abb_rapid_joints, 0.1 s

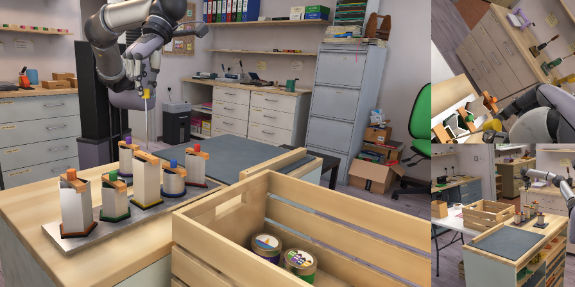R joints 149 52 21 53 -93 -93 82, 441 -587 264, 0 0 -100, -24 -97 0, 4, tips 14 27 104, 13 50 106, 6 37 53, -8 36 47. Torso joints 735. Base. Camera 759 -1126 340, -28 92 -28, 95 30 5
MoveAbsJ [149.2,52.4,20.6,52.7,-92.7,-93.0,82.1], vmax, fine, tool0;
g_MoveTo 4.3;
Set_thumb [13.9,26.8,104.4];
Set_index [13.4,50.2,105.7];
Set_middle [5.6,37.3,53.0];
Set_ring [-8.3,36.4,46.8];
Set_torso [735.4];
Set_base [0.0,0.0,0.0];

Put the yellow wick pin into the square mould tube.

MoveAbsJ [149.6,53.1,19.9,54.5,-93.3,-92.7,83.2], vmax, fine, tool0;
g_MoveTo 0.0;
Set_thumb [15.5,37.6,101.4];
Set_index [15.2,39.8,102.1];
Set_middle [5.6,37.4,52.9];
Set_ring [-8.3,36.4,46.7];
Set_base [0.0,0.1,0.0];
